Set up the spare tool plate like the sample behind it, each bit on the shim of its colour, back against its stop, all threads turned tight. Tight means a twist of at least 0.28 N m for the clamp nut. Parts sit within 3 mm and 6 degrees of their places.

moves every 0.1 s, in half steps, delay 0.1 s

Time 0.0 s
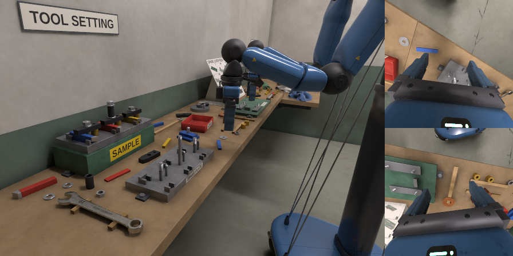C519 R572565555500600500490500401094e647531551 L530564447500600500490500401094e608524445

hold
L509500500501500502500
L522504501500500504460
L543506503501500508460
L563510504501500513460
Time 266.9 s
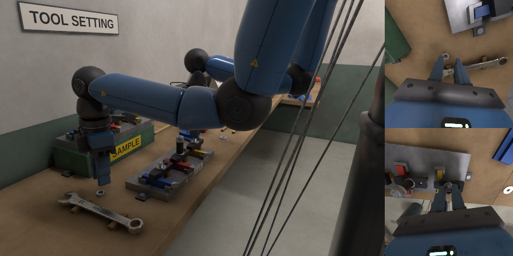C519 R502572439500600500517500599018e581525445 L446580383500600501560500420028e521523355

hold
hold
hold
L497512503500498500500
L493528504
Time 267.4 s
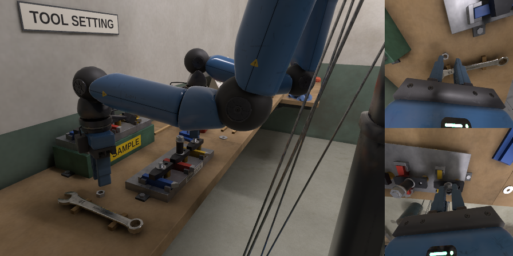C519 R502572439500600500517500599018e581525445 L446581383500600500560500420028e521523355

L489538506500498500500
L489542506500496500500
L493536504
L499522501
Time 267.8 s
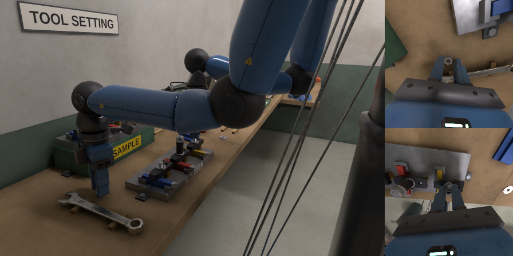C519 R502572439500600500517500599018e581525445 L444590384500600500562500421028e518523356

L500510500
hold
hold
L501498499500500500486
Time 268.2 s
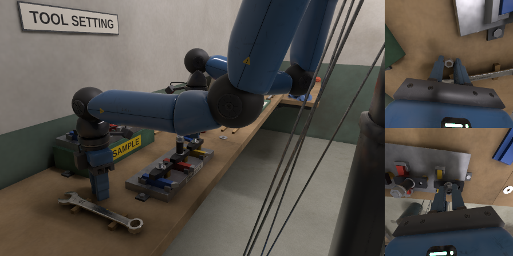C519 R502572439500600500517500599018e581525445 L443592384500600500562500421028e518523356

hold
L500500500
hold
L500500500501500501492
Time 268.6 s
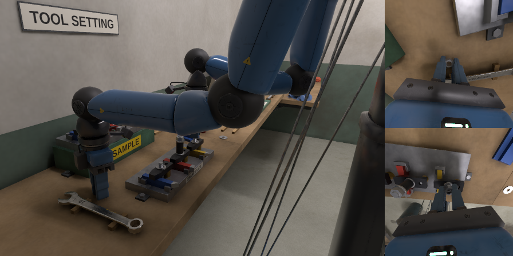C519 R502572439500600500517500599018e581525445 L444592384500600500562500421019e518523356

hold
L500500500500500500500
hold
hold
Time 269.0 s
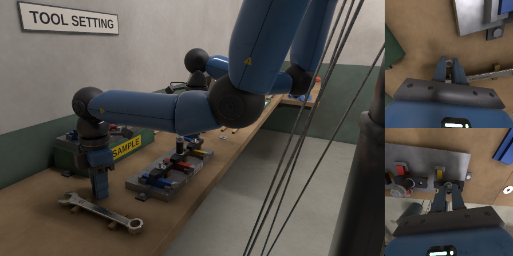C519 R502572439500600500517500599018e581525445 L444592384500600500562500421018e518523356

R500494500 L500488500
R499490499 L501476501
R499496499 L504468501500496500500
R500504500 L511464503500488500500
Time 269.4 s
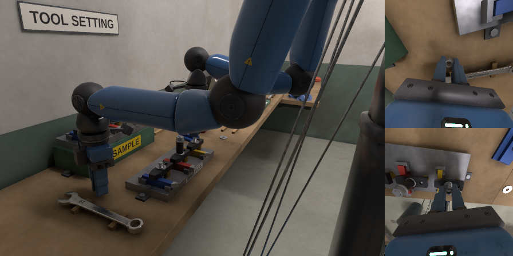C519 R502571439500600500517500599018e581525445 L444588384500600500562500422018e519523356

L527458507500470500500
L545454512500452500500
L556456515500436500500
L558462516501428499500
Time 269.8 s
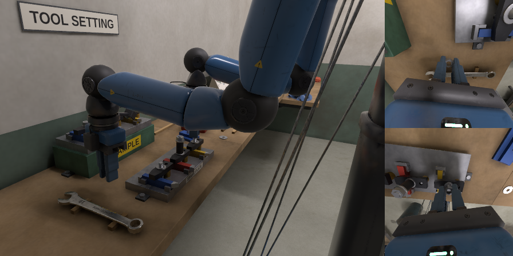C519 R502571439500600500517500599018e581525445 L451579386499600500581501442018e524524355

L551472515500432497500
L542480512500442497500
L532484510500452500500
R500500500 L531486509500456500500
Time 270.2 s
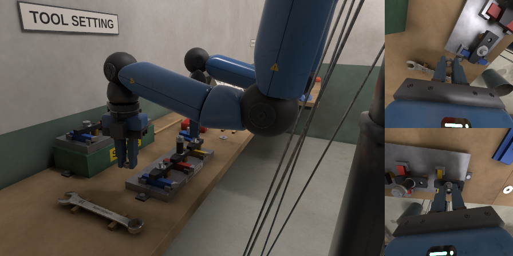C519 R502571439500600500517500599018e581525445 L461573389500600500599500486018e531525353

L538484510501446499500
L549480513501434499500
L556482518500430500500
L558488516500434500500
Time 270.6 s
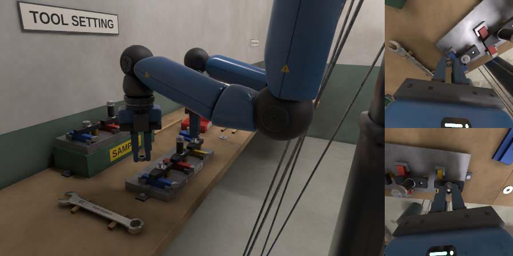C519 R502571439500600500517500599018e581525445 L471569391500600500596500529018e537525350

L548500512500448500500
L535512510501462499500
L518518507501480499500
L506516503500494500500
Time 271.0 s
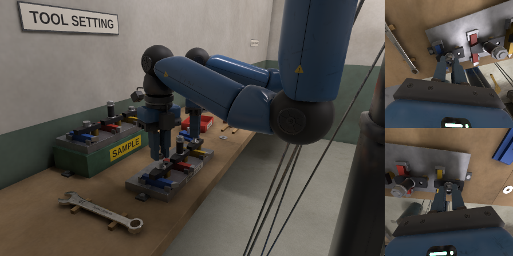C519 R502571439500600500517500599018e581525445 L480570394500600500579500561018e542525346

L500510500
hold
hold
hold
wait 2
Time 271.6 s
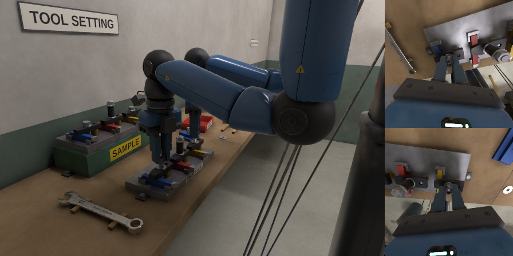C519 R502571439500600500517500599018e581525445 L480572394500600500579500562018e543525346

hold
R501502499 L500502500
R501506499 L500506500
R503510500 L501508501
R503510500 L501510501
R500508500 L500508500
